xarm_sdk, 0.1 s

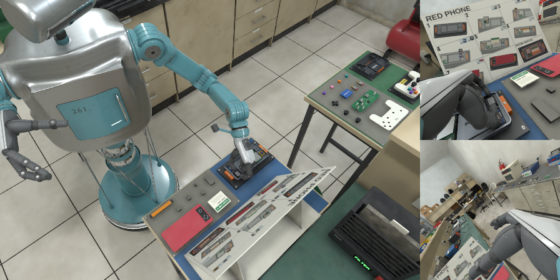R 449 -67 428, 47 85 -23, 84 -51 -19, 96, tips 15 -12 123, 21 106 124, 4 106 125. L 474 380 22, 21 -39 -90, -96 -27 -11, 14, tips 17 -26 106, 17 -66 108, 7 -44 68. Base. Camera 907 107 930, -54 22 -81, 40 91 -2
right.set_servo_cartesian([448.7, -67.0, 428.2, -139.6, -72.6, 19.4])
right.set_gripper_position(850)
right.move_thumb(15.0, -12.0, 123.1)
right.move_index(21.2, 105.6, 124.3)
right.move_middle(4.0, 106.3, 125.3)
left.set_servo_cartesian([473.8, 380.4, 21.7, -173.3, -25.6, -77.1])
left.set_gripper_position(125)
left.move_thumb(17.3, -25.9, 106.4)
left.move_index(17.3, -66.3, 108.1)
left.move_middle(6.6, -43.8, 68.2)
base.move(0.0, 0.0, 0.0)

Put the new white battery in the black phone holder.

left.set_servo_cartesian([473.8, 380.4, 22.2, -173.3, -25.6, -77.1])
left.set_gripper_position(124)
left.move_thumb(17.6, -25.7, 106.4)
left.move_index(16.9, -66.9, 108.1)
left.move_middle(6.6, -43.9, 73.1)
